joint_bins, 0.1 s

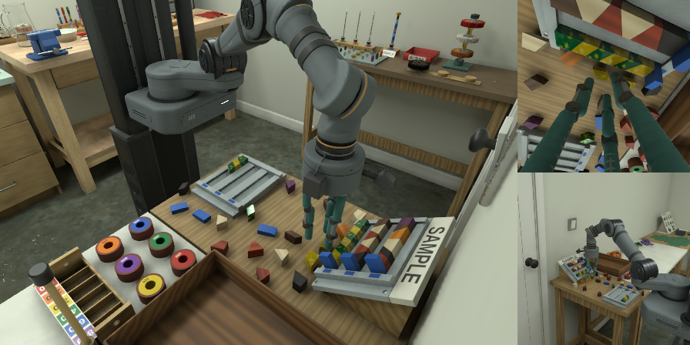R joints -29 51 52 66 -21 73 75, 634 -104 47, 0 -1 -100, 89 -46 1, 34. Torso joints 732. Base. Camera 829 -522 531, -52 61 -59, 76 64 -1

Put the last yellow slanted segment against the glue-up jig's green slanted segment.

128 128 128 128 128 128 128 69 128 128 128 128
